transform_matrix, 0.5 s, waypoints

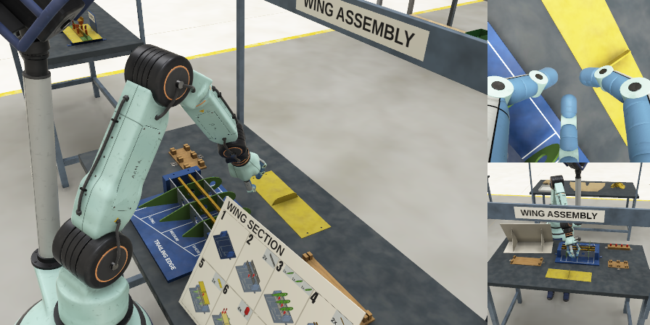R 492 241 106, 45 31 -84, 52 -86 -4, 26, tips 0 -21 146, 18 11 147, -18 10 147. Base. Camera -125 -775 939, 42 73 -54, 87 -50 1
matrix: 0.729 0.516 0.450 0.492 0.415 -0.856 0.309 0.241 0.544 -0.038 -0.838 0.106; gripper: 0.026; thumb: 0.000 -0.021 0.146; index: 0.018 0.011 0.147; middle: -0.018 0.010 0.147
base: 0.000 0.000 0.000

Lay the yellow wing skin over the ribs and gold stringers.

matrix: 0.764 -0.014 0.646 0.594 -0.013 -1.000 -0.007 0.211 0.646 -0.003 -0.764 0.073; index: 0.018 0.011 0.146; middle: -0.018 0.011 0.147
